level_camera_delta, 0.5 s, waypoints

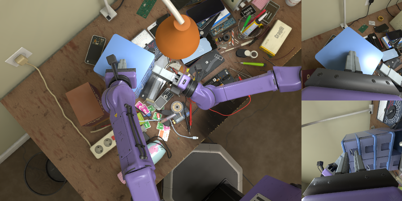R 21 897 204, -88 0 47, 0 100 0, 19. L -96 853 216, -3 74 68, 100 0 4, 0. Camera 1073, 0 99 10, 100 0 0

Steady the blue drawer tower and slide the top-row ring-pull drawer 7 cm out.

R488502507500500500496 L500508500499500500500
